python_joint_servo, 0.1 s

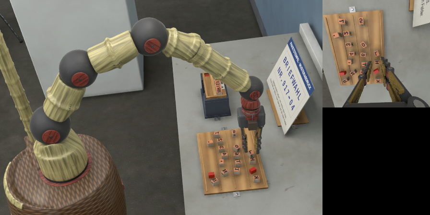R joints 12 36 29 73 1 42 101, 681 -141 78, 0 1 -100, 91 -41 -1, 26. Torso joints 278. Camera 6 -1232 1385, 24 73 -64, 90 -41 -13
arm.servo_j([0.217, 0.637, 0.499, 1.271, 0.010, 0.735, 1.769])
arm.gripper.move(0.026)
torso.move(0.278)

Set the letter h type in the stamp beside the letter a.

arm.servo_j([0.228, 0.654, 0.505, 1.263, 0.000, 0.715, 1.764])
